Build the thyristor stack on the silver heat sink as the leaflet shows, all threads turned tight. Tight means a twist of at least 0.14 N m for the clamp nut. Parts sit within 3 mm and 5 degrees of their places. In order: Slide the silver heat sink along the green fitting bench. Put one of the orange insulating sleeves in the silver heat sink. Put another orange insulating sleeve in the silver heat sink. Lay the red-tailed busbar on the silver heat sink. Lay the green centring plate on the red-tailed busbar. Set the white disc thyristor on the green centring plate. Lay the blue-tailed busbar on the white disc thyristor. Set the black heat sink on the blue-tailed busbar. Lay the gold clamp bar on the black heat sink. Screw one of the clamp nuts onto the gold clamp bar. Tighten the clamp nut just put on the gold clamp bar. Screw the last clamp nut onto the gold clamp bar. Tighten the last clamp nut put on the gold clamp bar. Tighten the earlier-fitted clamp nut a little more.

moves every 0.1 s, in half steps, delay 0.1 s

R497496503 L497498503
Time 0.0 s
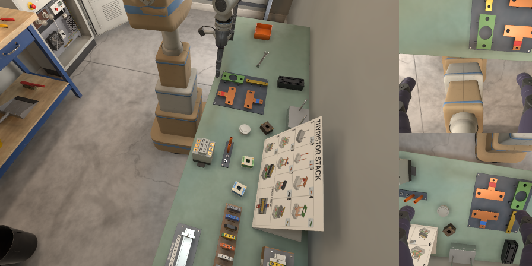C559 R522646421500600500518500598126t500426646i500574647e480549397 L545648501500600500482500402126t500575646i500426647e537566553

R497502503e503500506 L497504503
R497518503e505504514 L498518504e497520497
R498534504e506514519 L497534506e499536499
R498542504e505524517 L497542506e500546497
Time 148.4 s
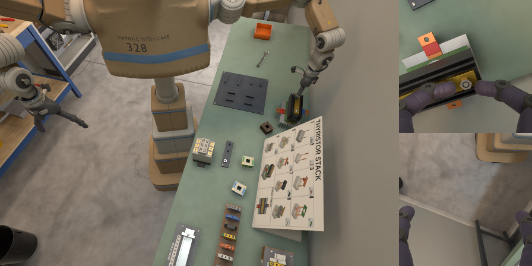C559 R379658351500600500599500510126t500426646i500574647e348555385 L623699420500600500551500586021t500519630i500481630e599597458

L499496501500386500500
L498496504499388499500e498510507
L498496504499386499500
L497496503500388500500
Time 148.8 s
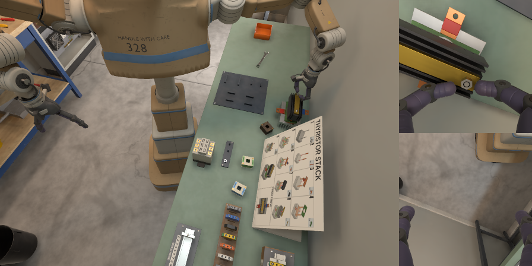C559 R379658351500600500599500510126t500426646i500574647e348555386 L623699421500600500462500593021t500519630i500481630e599598459

L497496503500388500500
L497496500500394500500
L497496503500432500500
L497496503500474500500
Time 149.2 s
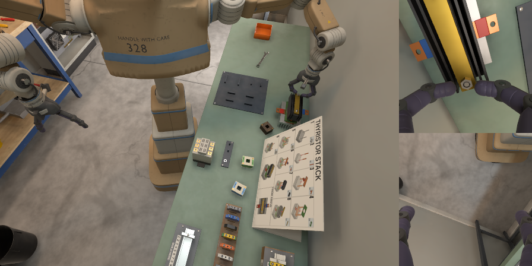C559 R379658351500600500599500510126t500426646i500574647e348555386 L623698421500600500409500542021t500519630i500481630e599599459

hold
hold
Lt500494500i500505500
hold
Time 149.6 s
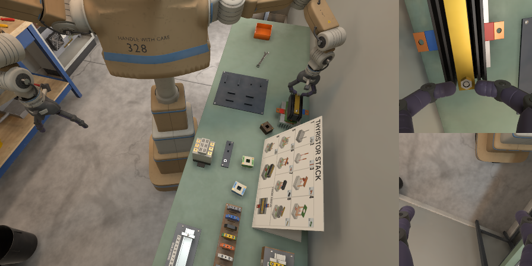C559 R379658351500600500599500510126t500426646i500574647e348555386 L623698421500600500407500537020t500519630i500481630e599599459

Li500505500
L499498501t500497500i500505500
Lt500502500i500505500
Li500505500
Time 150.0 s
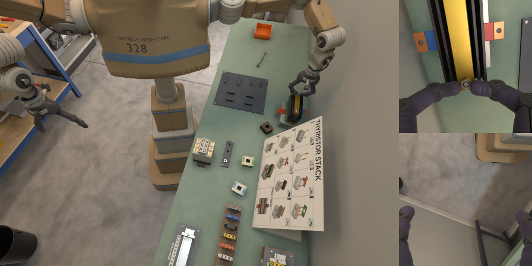C559 R379658351500600500599500510126t500426646i500574647e348555386 L623698421500600500407500537008t500513630i500488631e599599459

Li500505500
Lt500499500i500501500
Lt500496498i500504497
Lt500493497i500509494
Lt500490494i500515490
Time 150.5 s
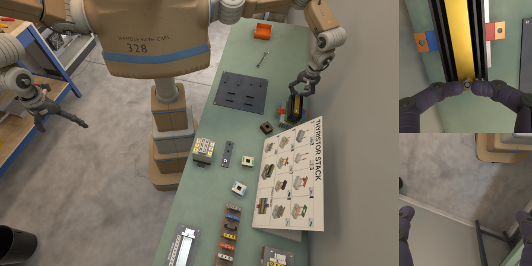C559 R379658351500600500599500510126t500426646i500574647e348555386 L623698421500600500407500537007t500514630i500490631e599599459

hold
L497496503500508500500t500489494i500517489
L497496500500544500500
L497496500500586500500
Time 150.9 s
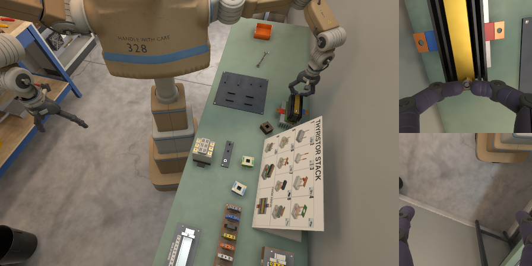C559 R379658351500600500599500510126t500426646i500574647e348555386 L623698421500600500409500542007t500513630i500490631e599599459

L499496501500610500500e502502496
L499498501500614500500
L499498501500612500500
L499496501500612500500
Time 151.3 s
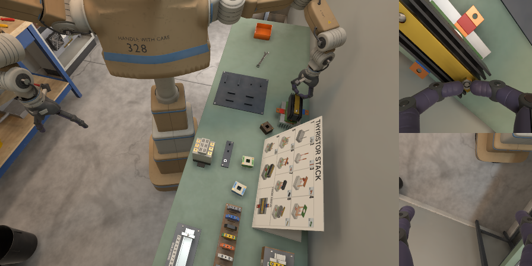C559 R379658351500600500599500510126t500426646i500574647e348555386 L623698420500600500463500593007t500513630i500490631e599598459

L499498501500612500500
L499498501500612500500
L499498501500612500500
L499498501500614500500
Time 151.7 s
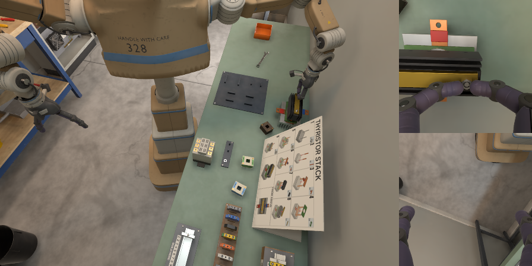C559 R378658351500600500599500510126t500426646i500574647e348555386 L623698420500600500541499591007t500513630i500490631e599597458

L500498500499614501500
L500498500499614501500e501500501
L500498500500612500500
L500498500499614499500
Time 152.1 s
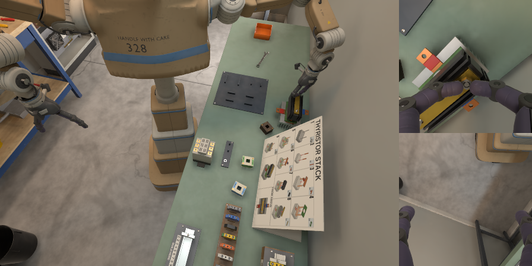C559 R379658351500600500599500510126t500426646i500574647e348555385 L622698420500600500594500533007t500513630i500490631e599596457

L500498500500612500500
L500498500500614500500
L500498500500614500500
L500498500499612499500
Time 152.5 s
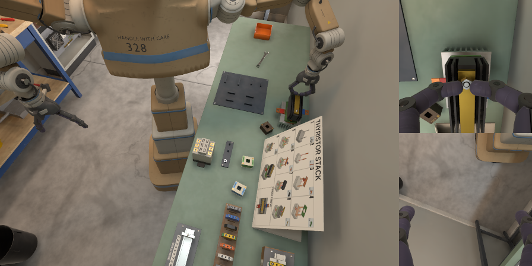C559 R379658351500600500599500510126t500426646i500574647e348555385 L622699421500600501589500454007t500513630i500490631e599594456

L500498500499612499500
L500498500500612500500e500500500
L500498500500612500500
L500498500499614501500
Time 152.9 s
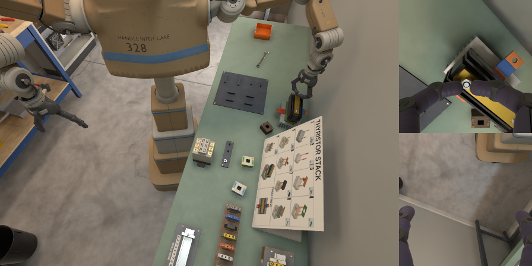C559 R379658351500600500599500510126t500426646i500574647e348555386 L622699421501600500529500404007t500513630i500489631e599593456

L500498500499612501500
L499498499500612500500
L499498499500612500500
L499498499500606500500t500492495i500513492
